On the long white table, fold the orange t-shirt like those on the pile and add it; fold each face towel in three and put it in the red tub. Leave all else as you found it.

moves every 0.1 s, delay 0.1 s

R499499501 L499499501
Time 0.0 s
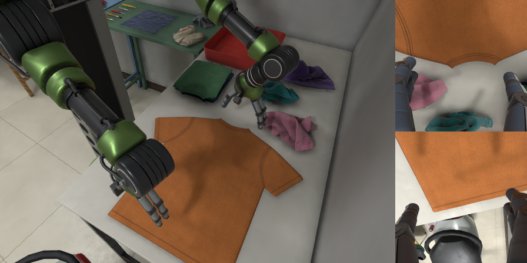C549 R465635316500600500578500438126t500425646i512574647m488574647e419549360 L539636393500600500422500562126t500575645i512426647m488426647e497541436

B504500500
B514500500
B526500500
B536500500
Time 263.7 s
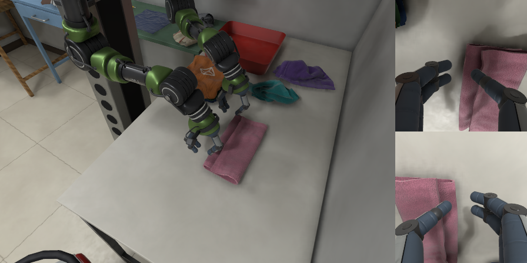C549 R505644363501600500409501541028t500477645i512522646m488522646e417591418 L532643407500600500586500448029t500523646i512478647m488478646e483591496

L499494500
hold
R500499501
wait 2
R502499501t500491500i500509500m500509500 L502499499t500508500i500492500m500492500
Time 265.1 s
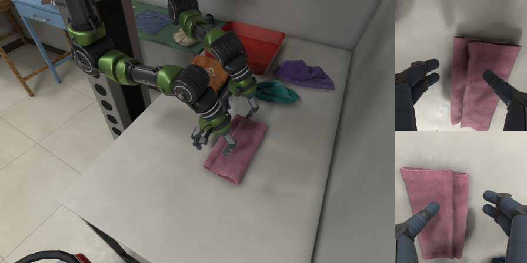C549 R514642362500600500407500537065t500458645i512541646m488541646e423592413 L537642401499600500586501449066t500542646i512459647m488459646e486590490

R519503498500497500500 L512504488500499500500
R518506498 L512507488
R518509499500498500500 L511510489500498500500
R514512500 L509512491
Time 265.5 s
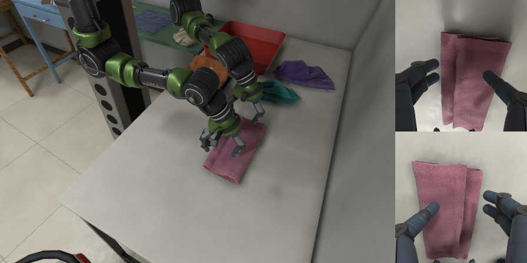C549 R520643361499600500406499534065t500458645i512541646m488541646e428592410 L541644397499600500586501450066t500542646i512459647m488459646e489589485

R510513500 L505513494
R505514500499499499500 L503514497
R502514501 L501514499
R501513501 L500512500
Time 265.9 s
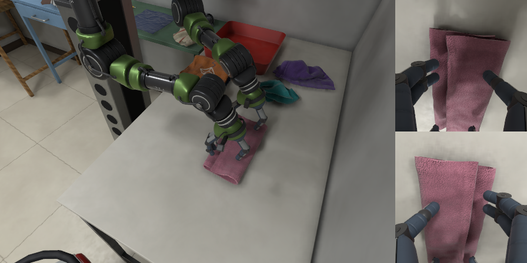C549 R523648361499600500406499533065t500458645i512541646m488541646e431592408 L543648395499600500587501451066t500542646i512459647m488459646e491587481

R500511501500500500500 L500510501
L500506501
hold
hold
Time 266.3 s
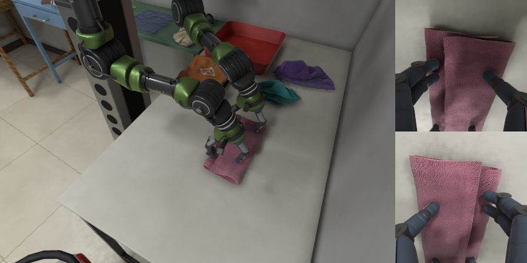C549 R523652361499600500405500533065t500458645i512541646m488541646e431592408 L543652395499600500587501451066t500542646i512459647m488459646e491587481

hold
R499500501 L499500501
R499501501
R499502501 L499502501
R500502501 L499502501
R500503501 L499503501
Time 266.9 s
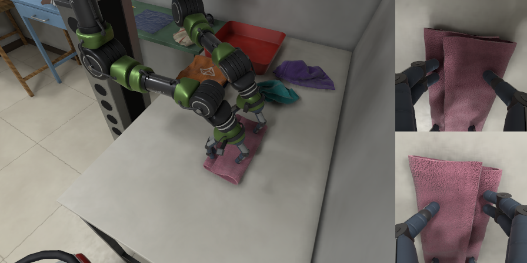C549 R523652361499600500405500533065t500458645i512541646m488541646e431592408 L543652395499600500587501451066t500542646i512459647m488459646e491587481

R500503501 L499503501
R499503501 L500503501
R499503501 L500503501
R499503501 L500503501
